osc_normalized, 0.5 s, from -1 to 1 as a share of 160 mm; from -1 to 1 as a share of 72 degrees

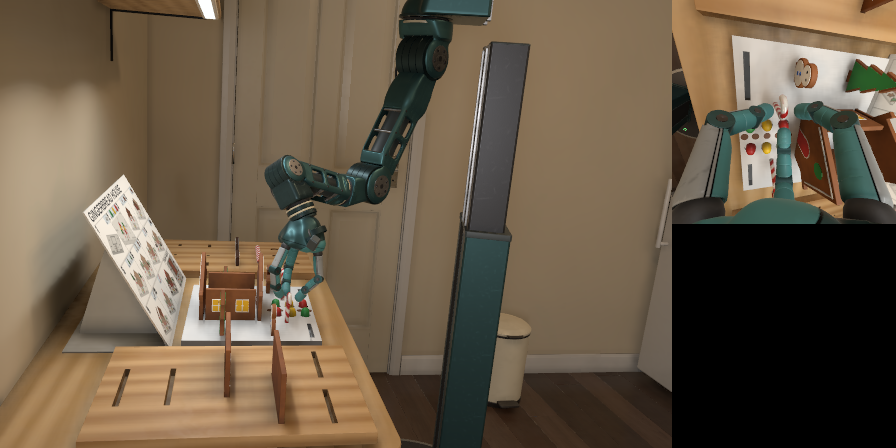R 300 391 90, 16 18 -97, 98 -13 14, 29, tips 0 -23 152, 20 11 152, -19 11 152. Base. Camera 64 1557 513, 12 -97 -22, -99 -14 7

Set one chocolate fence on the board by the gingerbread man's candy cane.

[0.136, 0.106, 0.340, 0.083, -0.130, 0.080, 0.55, 0.000, 0.000, 0.000, 0.000, 0.000, 0.000, 0.000, 0.000, 0.000, 0.000, 0.000, 0.000]
